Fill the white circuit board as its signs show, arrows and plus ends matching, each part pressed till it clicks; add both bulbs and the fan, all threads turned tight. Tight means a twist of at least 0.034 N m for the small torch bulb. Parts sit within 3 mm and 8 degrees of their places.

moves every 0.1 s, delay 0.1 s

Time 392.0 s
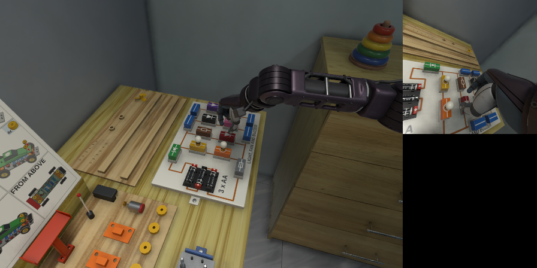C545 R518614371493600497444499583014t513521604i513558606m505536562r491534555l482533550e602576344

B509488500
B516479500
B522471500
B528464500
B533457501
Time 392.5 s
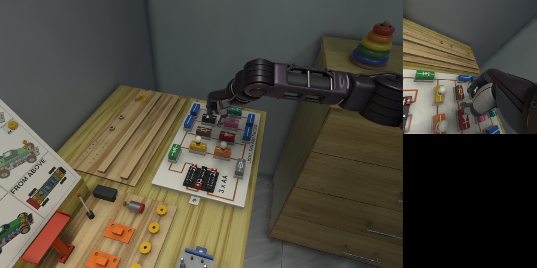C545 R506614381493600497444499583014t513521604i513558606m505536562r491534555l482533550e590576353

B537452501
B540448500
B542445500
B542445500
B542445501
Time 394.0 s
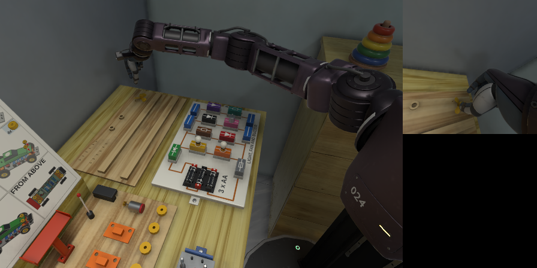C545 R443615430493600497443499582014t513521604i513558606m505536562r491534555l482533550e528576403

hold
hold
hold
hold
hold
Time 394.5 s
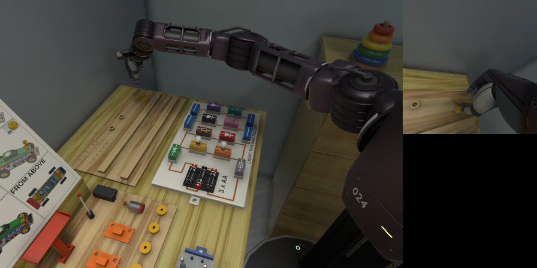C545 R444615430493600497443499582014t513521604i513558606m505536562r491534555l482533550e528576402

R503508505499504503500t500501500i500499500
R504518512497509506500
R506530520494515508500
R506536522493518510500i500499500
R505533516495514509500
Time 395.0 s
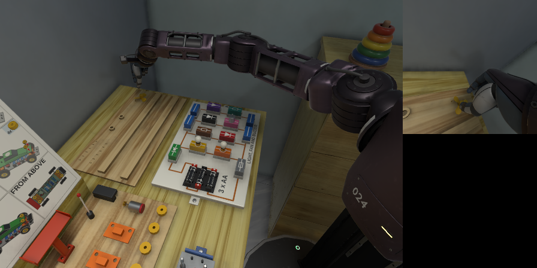C545 R445626437482598492460500592013t513522604i513557606m505536562r491534555l482533550e530580403

R503525508497508505500
R502513502499504502500
hold
hold
hold
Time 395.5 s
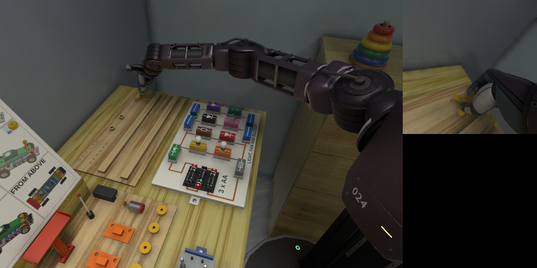C545 R446633439476597491467500594013t513522604i513557606m505536562r491534555l482533550e530583403

R501503500
R501507500
R501509499
R501509499t500505500i500494500
R501507499
R500505499i501494500
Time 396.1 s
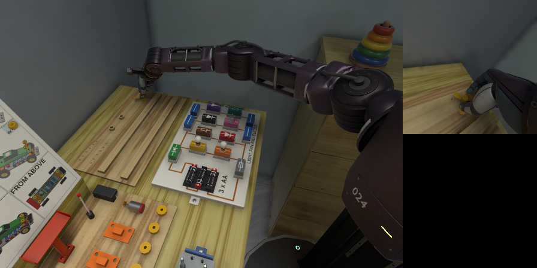C545 R446637439476597491467500594010t513524605i513555606m505536562r491534555l482533550e529584402

Rt500504500i501494500
Rt500504500i501494500
Rt499504500
Rt500503499i500495498
R501499499t501508497i501491496m500500498r500500498l501500499
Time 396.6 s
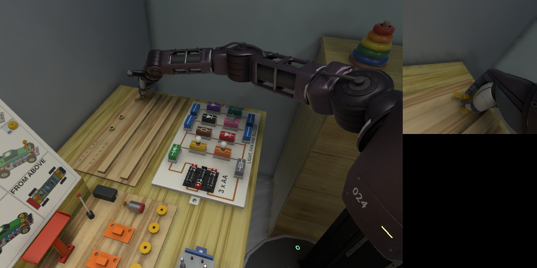C545 R446638439476597492467500594004t513527605i514549606m505537562r491534555l482533550e529585402

R501492499500499500500t501513495i502488494m500500497l501500498
R500482496500497501500i502489496r500500497
R496475484500488501500t501513496i502489496m500500497l501500498
R492472470500478500500m500500497r500500498l501500498
R489473460500471500500i502488496r500500498
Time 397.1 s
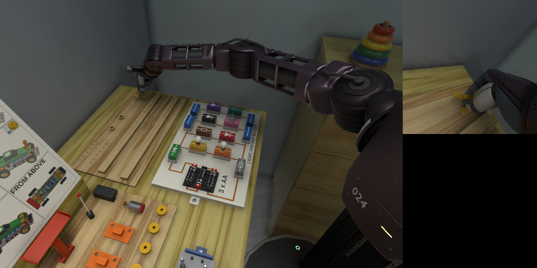C545 R444631435477597489456500590002t513528604i514548605m505537559r492534553l483533548e532581404

R488475456500469500500
R487477454500469500500m500500497r500500498l500500498
R487478454500469500500
R487478453500469500500
R487479454500470500500t502512496m500500498r500501498l500501498e485496490
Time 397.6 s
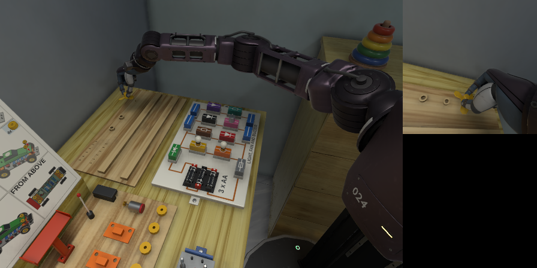C545 R438618412486597479416500554002t513528604i514548606m505537555r492533550l482533545e531579404

R489482461500475500500
R492486471500481500500
R496491483500489500500
Rm500501499r500501499l500501499
hold
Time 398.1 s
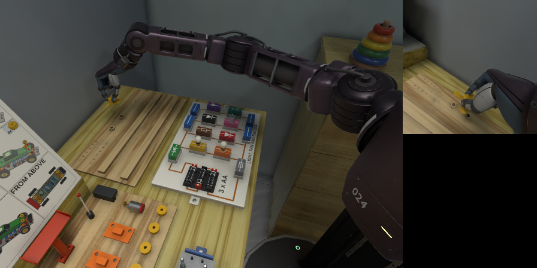C545 R433611397494597476403500523002t513528604i514548606m505537553r492534548l482534543e525578400

hold
hold
Rr499501499 B500501499
B497506494
B493515483
B488527470
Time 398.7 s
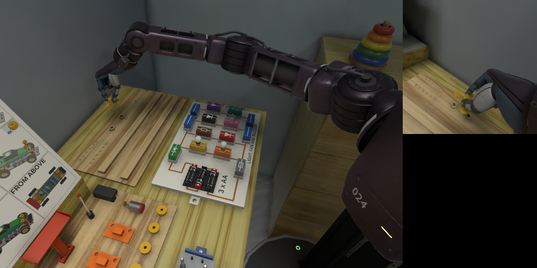C545 R435612398494597476403500524003t513528604i514548606m505538553r491536547l482535543e529578399

B484539457
B481548448
B479555440
B477559434
B476562431
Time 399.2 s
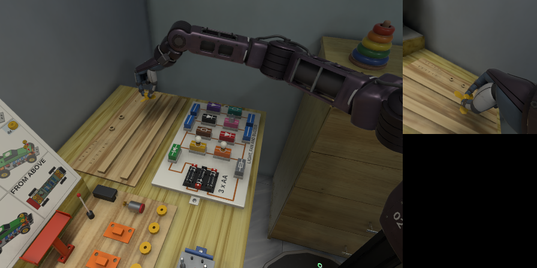C545 R468611405490597477409500541003t513528604i514548606m505538553r491536547l482535543e563578388

B476563431
B477561433
B478556438
B480550444
B483542453
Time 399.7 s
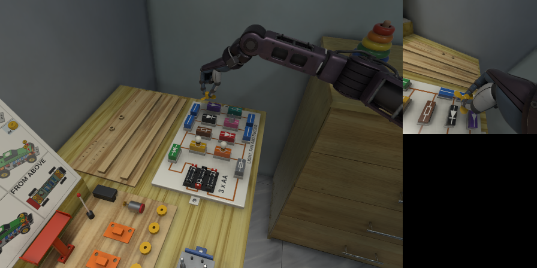C545 R513611405485597481421500561003t513528604i514548606m505538553r491536547l482535543e601578367

B487531465
B491520477
B496509490
hold
hold
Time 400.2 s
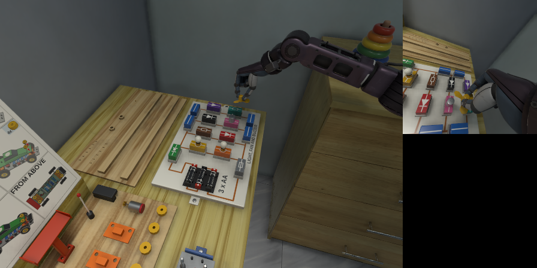C545 R531611402483597482427500569003t513528604i514548606m505538553r491536547l482535543e611578358

hold
hold
hold
hold
hold
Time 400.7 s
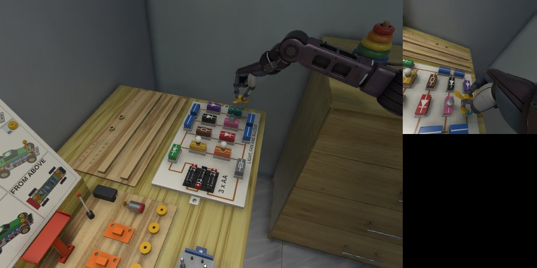C545 R530611402483597482427500568003t513528604i514548606m505538553r491536547l482535543e611578358

R494507493504497502500
R489515488507494503500
R490520488507493503500
R493519491505495503500
R497512495
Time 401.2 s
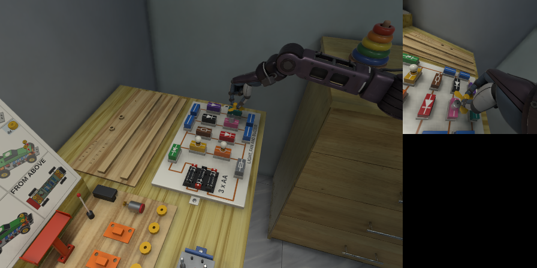C545 R526619399480597489422491562003t513528604i514548606m505538553r491536547l482535543e613581358

R499504497501499501500
hold
hold
R501501500
R500503500500499500500
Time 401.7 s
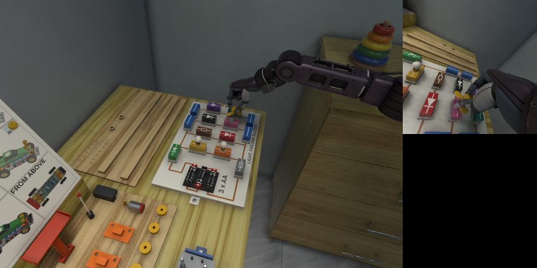C545 R526620398480597490421490561003t513528604i514548606m505538553r491536547l482535543e613582358

R500504499
R500504499
R501504499
R500504499
R500504499
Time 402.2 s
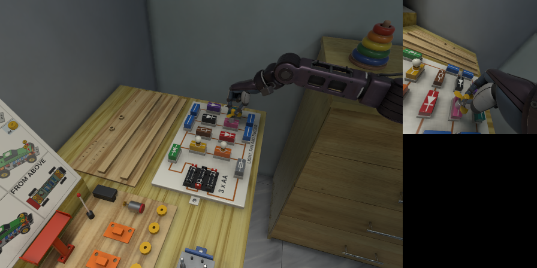C545 R526623399480597489421490560003t513528604i514548606m505538553r491536547l482535543e613583358

R500503499
hold
R501500498
hold
hold
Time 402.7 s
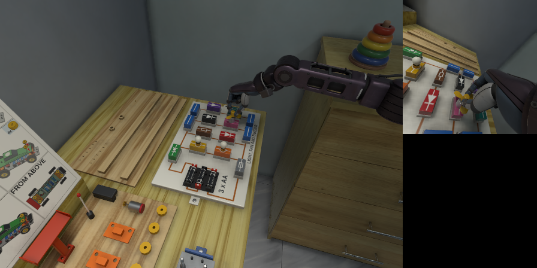C545 R526624399480597489421490560003t513528604i514548606m505538553r491536547l482535543e613583358

R501502498t503516495i503483493m500500501
R501504498t504528487i506471484r500500501l500500501
R502507497t506539476i508461471
R502510497i505460469
R503514498t508538476i509459469
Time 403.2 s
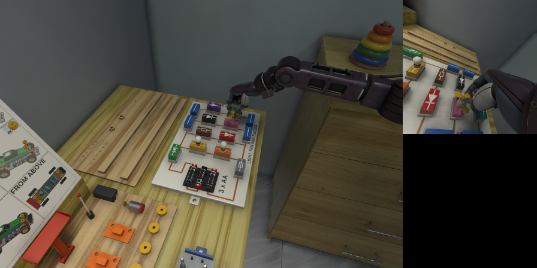C545 R526624398479597490421489560000t512532603i514550606m505538553r491536548l481535543e613583358

R503517498t508535477i509459470m500500499r500501499l500500499
R503516499t506534477i509457469
hold
R501515500
hold
R501514501
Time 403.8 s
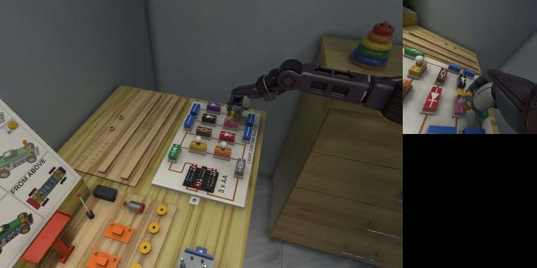C545 R527625397477597490421488560000t512536601i514554606m505538553r491537547l481535542e615584358

R499509502
R498503502t504525486i506463480
R498500503t501509496i501486496
R497498503t500500499i500502500
Rt500500499i499506500
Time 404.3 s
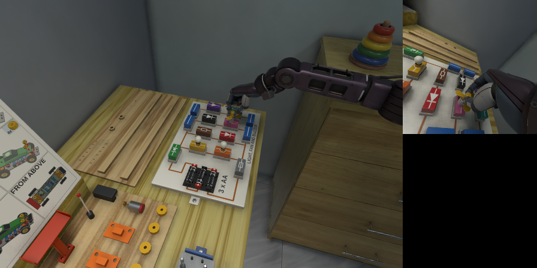C545 R526624398479597489421490560001t512531603i514551606m505538553r491537547l481535542e613584358

Rt501500499i500508500
Rt501495500i499508500m500499504r500498502l501499503
Rt501492501m500498506r500499503
Rt501491502i499501500m500499507r500499504l501499505
R500497499t500492502i499497500m500500505r500499503l500499503
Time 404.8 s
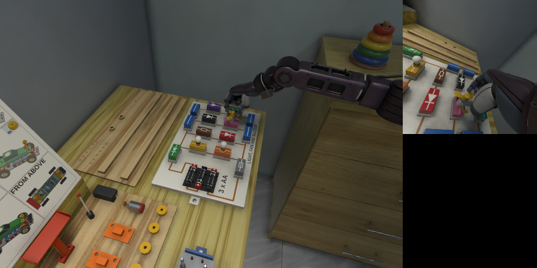C545 R526624399480597489421490560012t513524603i513560606m505536558r491535550l482534546e613584358

R500490499t500494502m500500504r500498504
R501479497t500491501i500505500m500500502l500500501
R507465488502500496500t500488500i500513500m500500502r500500503l501500501
R514454476505500492500i500512500r500500502l501500501
R521448465506501489500l500500501
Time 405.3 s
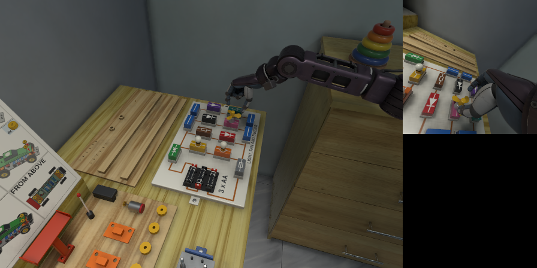C545 R528612394485599492420493560030t513510605i513568606m505536562r491534554l482533548e616579359

R524451460506501488500r500500501l500500501
R522461464505501489500l500500502
R516473473504500492500e506488501
R508486486e503492501
R503495494500500498500e501496500
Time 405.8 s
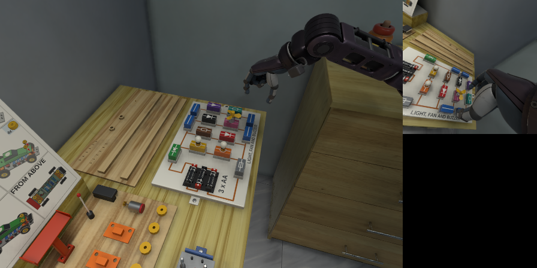C545 R538594380499600501421499561033t513508605i512570606m505536562r491534555l482533550e621572360

hold
hold
hold
hold
hold
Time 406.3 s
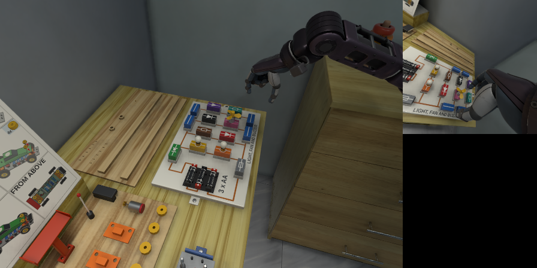C545 R538594380500600500421500561033t513508605i512570606m505536562r491534555l482533550e620572360

hold
hold
hold
hold
hold
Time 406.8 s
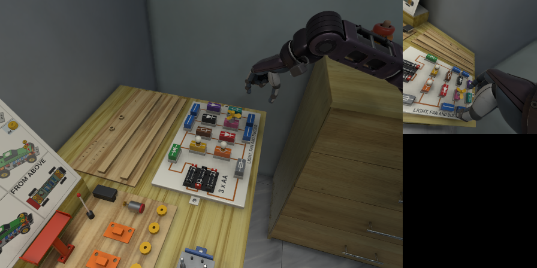C545 R538594380500600500421500561033t513508605i512570606m505536562r491534555l482533550e620572360

done
